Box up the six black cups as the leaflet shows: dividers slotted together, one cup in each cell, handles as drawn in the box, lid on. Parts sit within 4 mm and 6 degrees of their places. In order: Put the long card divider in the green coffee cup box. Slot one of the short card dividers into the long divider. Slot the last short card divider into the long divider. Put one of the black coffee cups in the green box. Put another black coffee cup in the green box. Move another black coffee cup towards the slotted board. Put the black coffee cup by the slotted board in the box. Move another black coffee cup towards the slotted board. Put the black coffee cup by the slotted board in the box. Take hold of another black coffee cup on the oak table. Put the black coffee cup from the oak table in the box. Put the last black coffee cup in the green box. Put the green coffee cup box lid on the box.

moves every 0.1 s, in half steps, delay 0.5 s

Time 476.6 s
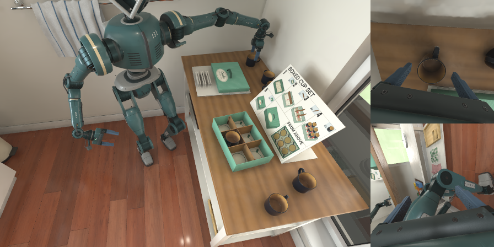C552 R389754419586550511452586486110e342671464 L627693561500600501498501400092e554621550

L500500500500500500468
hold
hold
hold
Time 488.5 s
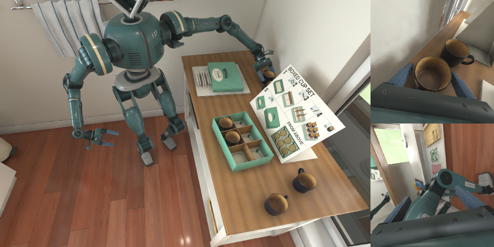C552 R389754419586550511452586486110e342671464 L643699506541557429413500451092e558627542

hold
hold
hold
L502472499
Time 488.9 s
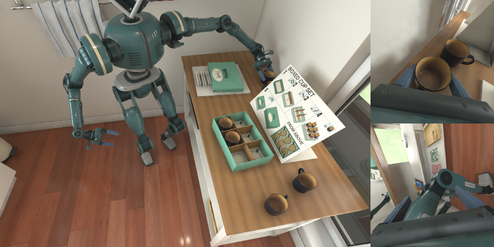C552 R389754419586550511452586486110e342671464 L643699506541557429413500451074e558627542

L502440499
L501408502
L496394500
L489388505
L479388511
L469394520
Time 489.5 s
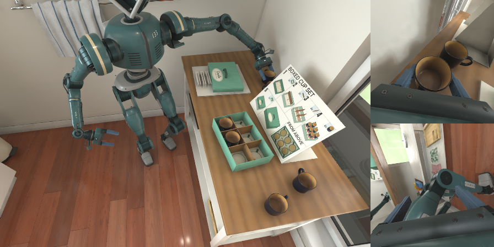C552 R389754419586550511452586486110e342671464 L644696506541557429413500451074e558626543

L461400526502502499500
L456416539
L452434556
L455474577
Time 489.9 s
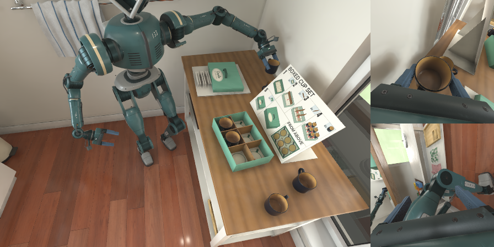C552 R389754419586550511452586486110e342671464 L641672507541557429413500450074e548620560

L461510589
L467540595
L475552592
L479560588
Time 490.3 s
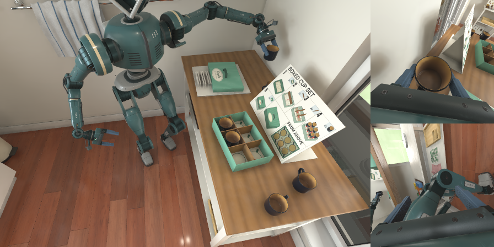C552 R389754419586550511452586486110e342671464 L632654515541558429413501450074e537617570

L483564586
L484564579
L487558571
L491544554
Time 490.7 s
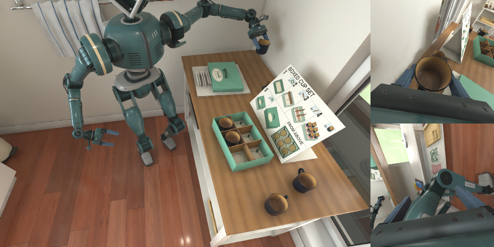C552 R389754419586550511452586486110e342671464 L625660534540557429413500451074e529619576

L495530537
L496516517
hold
hold
